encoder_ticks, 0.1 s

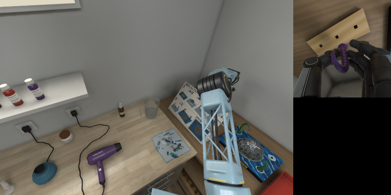R joints -8 66 -45 61 44 68 126, 913 -175 136, 0 1 -100, -93 -36 0, 15, tips 0 -17 176, 30 27 178, 0 21 177, -30 27 178. Torso joints 577. Base. Camera 23 222 896, 73 17 -66, 23 -97 0
1954,2796,1541,2742,2549,2827,3477,15,0,-17,176,30,27,178,0,21,177,-30,27,178,577,0,0,2048

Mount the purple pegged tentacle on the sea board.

1936,2713,1551,2866,2508,2794,3304,0,0,-4,171,30,27,178,0,5,170,-30,27,178,577,0,0,2048
